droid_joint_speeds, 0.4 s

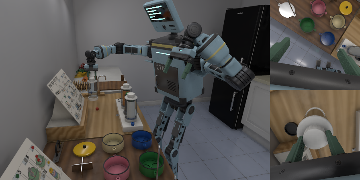R joints 107 61 -100 78 -87 84 -50, 509 -473 236, 1 -1 -100, -92 39 -1, 49. L joints 80 71 -27 122 -93 110 -138, 396 391 456, 44 -1 -90, 0 -100 1, 110. Torso joints 500. Base. Camera 984 965 654, -51 -79 -33, -84 54 1

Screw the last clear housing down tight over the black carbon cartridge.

[0.18, -0.20, 0.16, 0.32, 0.07, 0.28, -0.04, 0.66, 0.00, 0.00, 0.00, 0.00, 0.00, 0.00, 0.00, 0.00, 0.000, 0.000, 0.000, 0.000]
